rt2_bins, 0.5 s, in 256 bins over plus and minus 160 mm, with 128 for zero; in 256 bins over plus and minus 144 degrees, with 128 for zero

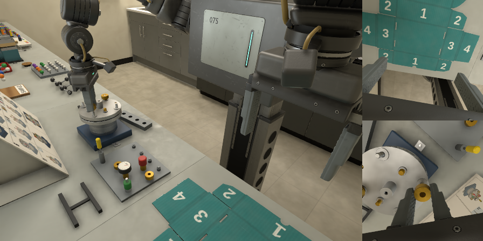R 490 -236 160, 0 0 -100, 59 81 0, 25. L 424 345 323, 0 0 -100, 0 -100 0, 110. Base. Camera 697 438 517, -56 -63 -53, -76 65 3

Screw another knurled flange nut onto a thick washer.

0 128 128 116 128 128 128 254 128 128 128 128 128 128 0 128 128 128
